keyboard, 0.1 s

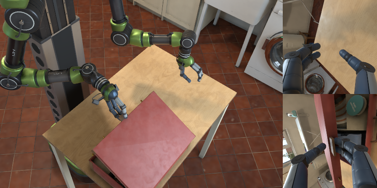R -31 1080 725, 52 64 -56, -47 77 44, 18, tips 0 -18 145, 12 17 147, -12 17 147. L 339 1206 1059, 50 76 -41, -73 63 27, 45, tips 0 32 146, 12 -30 147, -12 -30 147. Base. Camera 1323, 4 79 62, 100 -5 0

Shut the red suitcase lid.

R> a4 f14 w4 k2 l1 x1
